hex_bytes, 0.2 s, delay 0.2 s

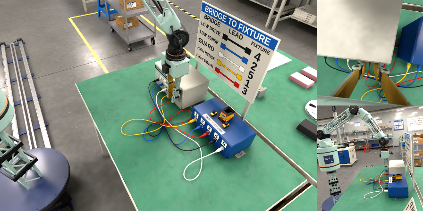R 78 763 838, 0 100 0, 50 0 -87, 28. Base. Camera 841, 0 71 71, 100 -1 0

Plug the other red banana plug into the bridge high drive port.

66F76E65F800800800D7B800800800
